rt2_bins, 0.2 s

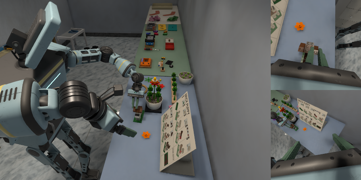R 531 -245 1316, 40 41 -82, 71 -70 0, 110. L 483 242 902, -5 -56 -83, -100 9 0, 15. Base. Camera 645 -604 1753, -14 76 -63, 99 15 -3

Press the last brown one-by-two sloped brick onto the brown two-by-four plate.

0 128 128 128 128 128 128 0 128 128 128 127 129 128 173 128 128 128
